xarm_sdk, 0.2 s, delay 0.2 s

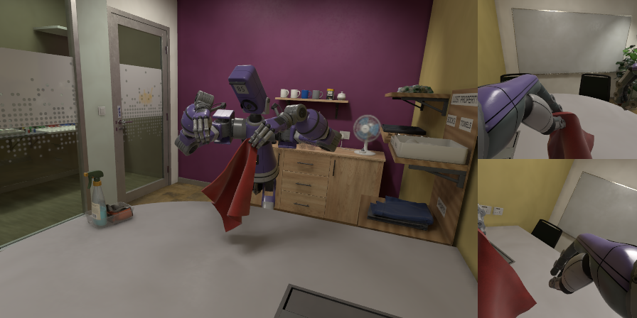R 661 -108 438, 33 22 -92, 94 5 35, 3, tips 15 38 125, 21 56 125, 4 56 126, -13 56 121. L 661 68 443, 19 -64 -75, -95 8 -31, 0, tips 15 -38 125, 22 -52 126, 4 -51 127, -12 -47 122. Base. Camera 1701 204 617, -96 -17 -22, -19 98 4
right.set_servo_cartesian([661.4, -108.0, 437.8, 159.4, -11.1, 97.1])
right.set_gripper_position(30)
right.move_thumb(15.2, 37.7, 124.7)
right.move_index(21.0, 56.4, 124.9)
right.move_middle(3.7, 55.8, 125.7)
right.move_ring(-12.7, 56.3, 121.3)
left.set_servo_cartesian([661.4, 68.1, 442.9, -157.5, -36.1, -108.6])
left.set_gripper_position(0)
left.move_thumb(15.0, -38.4, 124.5)
left.move_index(21.5, -51.6, 126.0)
left.move_middle(3.7, -50.5, 126.7)
left.move_ring(-12.3, -46.5, 121.8)
base.move(0.0, 0.0, 0.0)

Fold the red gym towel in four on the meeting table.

right.set_servo_cartesian([661.4, -107.9, 437.8, 159.4, -11.1, 97.1])
right.set_gripper_position(28)
right.move_thumb(15.4, 37.7, 124.8)
right.move_index(21.7, 56.6, 124.7)
right.move_middle(3.8, 55.0, 125.1)
left.set_servo_cartesian([661.3, 68.0, 442.9, -157.6, -36.1, -108.6])
left.move_thumb(21.1, -79.1, 101.3)
left.move_index(18.1, -24.7, 112.1)
left.move_middle(5.2, -36.0, 117.6)
left.move_ring(-12.3, -47.3, 121.7)
base.move(-0.1, 0.1, 0.0)
